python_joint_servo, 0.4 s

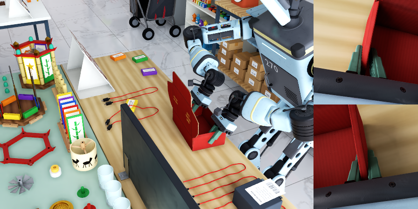R joints 104 28 -102 115 38 -82 97, 507 -88 26, 56 -2 -83, -3 -100 1, 10. L joints 109 37 -105 120 39 -74 93, 514 133 41, 56 -2 -83, -2 -100 1, 15. Torso joints 408. Base. Camera 1136 1114 987, -30 -77 -56, -94 35 1
right.servo_j([1.814, 0.490, -1.777, 2.004, 0.665, -1.429, 1.693])
right.gripper.move(0.010)
left.servo_j([1.903, 0.651, -1.838, 2.086, 0.684, -1.296, 1.629])
left.gripper.move(0.015)
torso.move(0.408)
base.move(0.000, 0.000, 0.000)

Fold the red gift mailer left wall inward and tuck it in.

right.servo_j([1.809, 0.488, -1.782, 2.005, 0.648, -1.421, 1.695])
right.gripper.move(0.009)
left.servo_j([1.898, 0.650, -1.842, 2.087, 0.662, -1.305, 1.643])
left.gripper.move(0.008)
